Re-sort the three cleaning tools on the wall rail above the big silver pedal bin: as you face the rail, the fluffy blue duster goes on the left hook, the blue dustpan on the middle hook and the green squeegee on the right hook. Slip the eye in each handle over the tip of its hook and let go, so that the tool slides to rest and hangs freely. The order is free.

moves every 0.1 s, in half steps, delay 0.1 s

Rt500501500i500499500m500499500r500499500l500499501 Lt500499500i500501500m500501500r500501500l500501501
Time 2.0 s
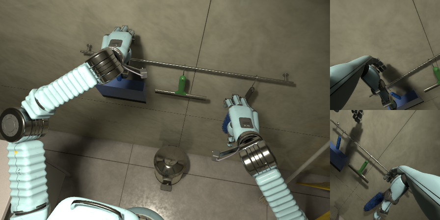C566 R554699330500600500506500600108t516523626i525655627m507655627r489656622l472656603e587692237 L472679379500600500494500400108t516477626i525345627m506345627r489344622l472344603e407669317

R504502501501500504500t500508502i500488500m500488500r500488500l501493503 L496504499501500496500t500492502i500512500m500512500r500512500l500507503
R512506505502502510500t500510502i500488500l500491503 L490512500501498489500t500490502l500509503
R521512511504504517500t500510500i500488500m500488500r500488500l500489501 L480522501503496481500t500490500i500512500m500512500r500512500l500511501
R531520517509508527500t500511499i500488500m500488500r500488500l500489499 L471532501507494471500t500489499i500512500m500512500r500512500l500511499
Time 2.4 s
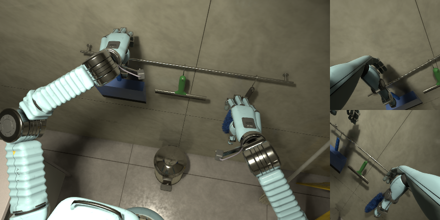C566 R555700331495600501507499600097t516531628i525644627m507644627r489645622l473647607e587694237 L471681379506600501495501400097t516469628i525356627m506356627r489355622l472353607e404671317

R537522518510508531500t500511499i500488500m500488500r500488500l500489499 L467538500506494468500t500489499i500512500m500512500r500512500l500511499
R539522517510508531500t500509499i500488500m500488500r500488500l500489500 L467540500506494468500t500491499i500512500m500512500r500512500l500511500
R537524518510508531500t500507499i500495500m500495500r500495500l500495500 L469540499506494468500t500493499i500505500m500505500r500505500l500505500
R538524519510508531500t500509500i500495500m500495500r500495500l500495500 L469542501506494468500t500491500i500505500m500505500r500505500l500505500
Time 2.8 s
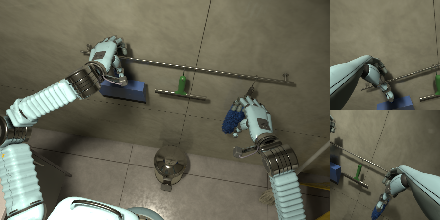C566 R563704335472596509513494599071t516542628i525629627m506630627r489630622l473632606e588708236 L465689380529595508501508400071t516458628i525371627m506370627r489370622l472368606e389683317

R538524519508508531500t500502500i500499500m500499500 L467542502506494468500t500498500i500501500m500501500
R538524519508508533500t500506501i500494500m500496500 L469542499506494466500t500494501i500506500m500504500l500502500
R537524518510508533500t500502500i500499500m500499500 L469542499506494466500t500498500i500501500m500501500
R537524518510510531500t500507500i500496500m500498500 L469542499508494467500t500493500i500504500m500502500e449556467
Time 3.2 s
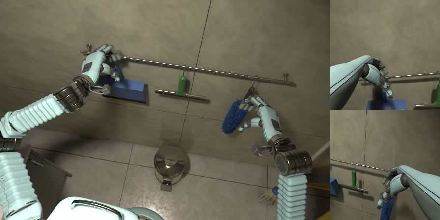C566 R570709340450585517520492598061t516548628i525625627m506626627r489627622l473629606e587720236 L459698380552584515508512401061t516452628i525375627m506374627r489373622l472371606e376697313

R537526518510510531500t500503499i500501500 L469542499508492467500t500497499i500499500
R537526518510508531500t500502500i500498500m500498500 L469544499506492468500t500498500i500502500m500502500
R536526520510508531500i500502500m500501500 L471544501506494468500i500498500m500499500
R536526520510508531500m500501500 L471544501506494466500m500499500
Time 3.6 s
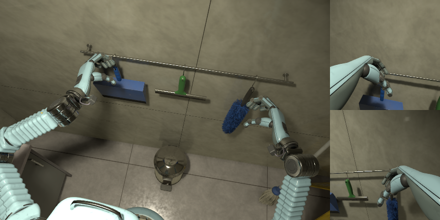C566 R578714344432569526528491595055t516553628i525624627m506625627r489627622l473629606e584731237 L453706381570567523517515403055t516447628i525376627m506375627r489373622l472371606e365711305

R535526518508508531500 L471544501506494466500
R535524518510508531500 L473544500508494467500
R535526518510510531500 L473544500508494467500
R535528518508510533500 L473546500508494467500
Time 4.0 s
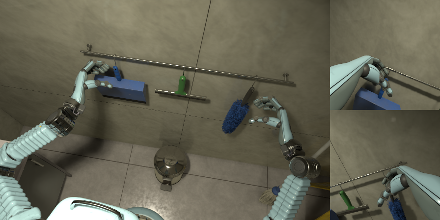C566 R585719349420549535536492593057t516552628i525626627m506626627r489627622l473629606e580740241 L448715381584546529525515404057t516448628i525374627m506374627r489373622l472371606e360727296

R534528520508508533500 L474546502508494467500e509584452
R534528520510508531500 L474546504506492466500e519586452
R531528525510508531500 L478544510506492466500e534590454
R528528528510508531500 L483542513508492465500e549590457
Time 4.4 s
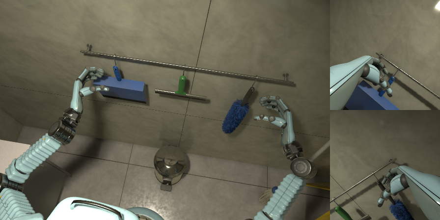C566 R592724354413525542543496590057t516552628i525626627m506626627r489627622l473629606e576747245 L442724382591521535534512407057t516448628i525374627m506374627r489373622l472371606e361746285

R525532533508510531500 L487542522508492467500e563584464
R522532538508510531500 L493542531506494468500
R515528535506506525500 L499534531505494472500
R507520527504504517500 L502522524503496481500
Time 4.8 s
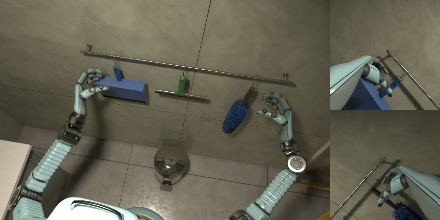C566 R597729361412504548548500588057t516552628i525626627m506626627r489627622l473629606e571752253 L440731387592499540540509409057t516448628i525374627m506374627r489373622l472371606e374764277

R501508514 L501512514501498489500
R499502504500502502500
L500498500500498500500
L500498500
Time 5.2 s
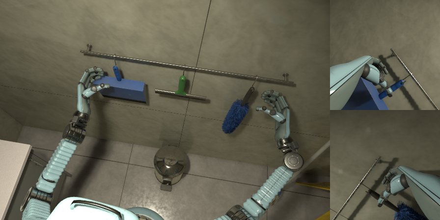C566 R598732365413496550550502587057t516552628i525626627m506626627r489627622l473629606e568754257 L440734391591490541542507410057t516448628i525374627m506374627r489373622l472371606e382769277

hold
R500498498
hold
L500498498
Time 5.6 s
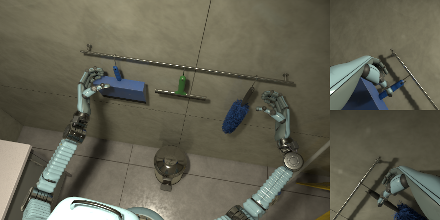C566 R598732365413496550550502587057t516552628i525626627m506626627r489627622l473629606e568754257 L440734391590490542542507410057t516448628i525374627m506374627r489373622l472371606e382769277

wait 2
Ri500499500m500499500r500499500l500499500 Li500501500m500501500r500501500l500501500
R495498505t500504500i500495500m500495500r500495500l500495500 L505500503t500496500i500505500m500505500r500505500l500505500
R489498513 L513500509
R479500524t500504500i500495500m500495500r500495500l500495500 L527498518502500500500i500505500m500505500r500505500l500505500
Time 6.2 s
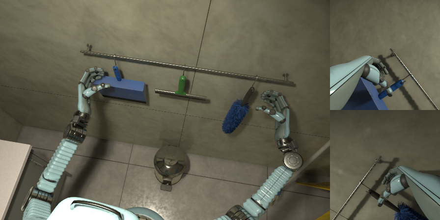C566 R598732366413496550550502587052t516554628i525623627m506623627r489624622l473626606e568754257 L441733391590490542542507410052t516446628i525377627m506377627r489376622l472374606e383769277

R470500530t500504499i500495500m500495500r500495500l500495500 L537500524502498500500t500496499i500505500m500505500r500505500l500505500
R465500531i500495500m500495500r500495500l500495500 L539498525502498500500i500505500m500505500r500505500l500505500
R464498528t500504499i500495500m500495500r500495500l500495500 L536498522t500496499i500505500m500505500r500505500l500505500
R472498519t500505499i500495500m500495500r500495500l500495500 L528496514t500495499i500505500m500505500r500505500l500505500
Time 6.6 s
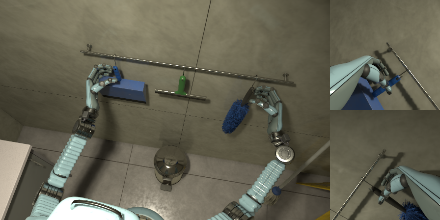C566 R591732372413496550550502587041t516559627i525617627m506617627r489618622l473620606e566755260 L449733397590489542543508410041t516441627i525383627m506383627r489382622l472380606e391770281

R482498511t500505499i500495500m500495500r500495500l500495500 L518498508t500495499i500505500m500505500r500505500l500505500
R491500504t500505499i500495500m500495500r500495500l500495500 Lt500495499i500505500m500505500r500505500l500505500
Rt500505501i500495500m500495500r500495500l500495500 L502500500t500495501i500505500m500505500r500505500l500505500
Rt499505501i500495500m500495500r500495500l500495500 Lt499495501i500505500m500505500r500505500l500505500
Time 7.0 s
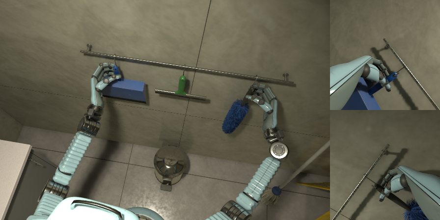C566 R588732375413496550550502587028t517566626i525610627m506611627r489612622l472613606e565756262 L452733398590489542543508410028t517434626i525389627m506389627r489388622l472387606e396770284

R500498498t500505500i500495500m500495500r500495500l500495500 Lt500495500i500505500m500505500r500505500l500505500
Rt500505499i500495500m500495500r500495500l500495500 Lt500498501i500499500m500505500r499500500l500505500
Ri500495500m500495500r500495500l500495500 Lt500496500i500501500m500500499r500501500
Rt500500501i500499500m501500500r500494500l500495500 Lt500491498i499505499m500501499r500501500
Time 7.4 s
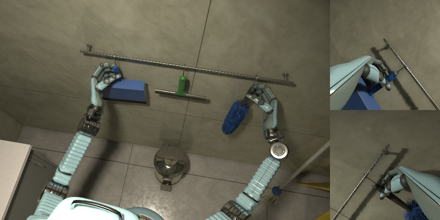C566 R588732375413496550550502587016t516572627i525605627m506605628r489605622l472607606e565756261 L452733398590489542543508410021t516431628i525392628m506394628r488392623l472393606e396770284

Rt500502499i499497499m500499499r500499500 Lt500486496i499510498m500503499r500502499
Rt500509497i499494498m500498498r500499500 Lt501486496m500504499r500503499
Rt501515496i499492498m499496499r500498499 Li499510498m500505499l500502500
Rt501513496r500498499 Lt501488495m500505499
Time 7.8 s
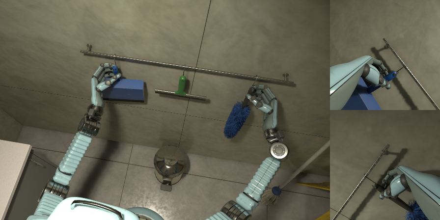C566 R588731374413496550550502587015t516573627i524603627m507604626r489603623l472603606e565756261 L453733398590489542543508410017t516427628i525394627m506394627r489392622l472394606e396770284

Rt501513495i499491498m500495499l500499500
R500500500 L496500501
hold
Lt502487495l501492500
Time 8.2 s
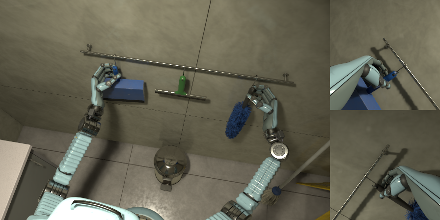C566 R588731374413496550550502587014t516573627i525603627m507604627r489603622l472602606e565756261 L453733398590489542543508410016t516427627i524395627m506395627r489393622l472395606e396770284

Li499508498r500502500
Ll501492500
Ll501492499
Ll502492499
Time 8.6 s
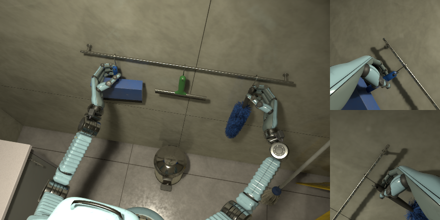C566 R588731374413496550550502587014t516573627i525603627m507604627r489603622l472602606e565756261 L453733398590489542543508410015t516426627i524395627m506395627r489393622l474386606e396770284

Ll501492499
Ll499492499
hold
hold
